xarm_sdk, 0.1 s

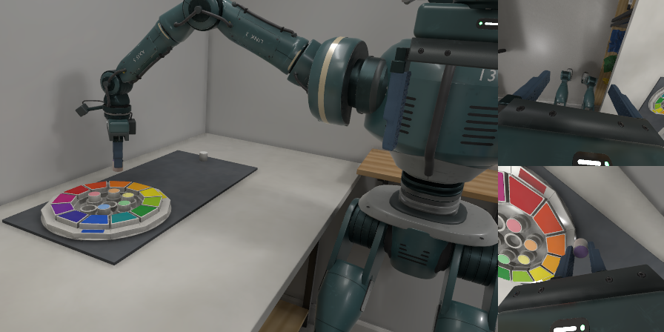R 196 -738 863, 0 -4 -100, -60 -80 4, 27. L 478 51 1126, 0 0 -100, 0 -100 0, 110. Base. Camera 874 62 1215, -82 -48 -32, -52 85 7
right.set_servo_cartesian([195.6, -738.3, 863.0, 177.9, -1.4, -36.6])
right.set_gripper_position(205)
left.set_servo_cartesian([477.7, 51.2, 1126.3, -180.0, 0.0, 0.0])
left.set_gripper_position(850)
base.move(0.0, 0.0, 0.0)

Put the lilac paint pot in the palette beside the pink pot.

right.set_servo_cartesian([250.7, -709.1, 863.5, 175.9, -1.9, -22.1])
right.set_gripper_position(0)
left.set_servo_cartesian([477.6, 51.2, 1126.3, -180.0, 0.0, 0.0])
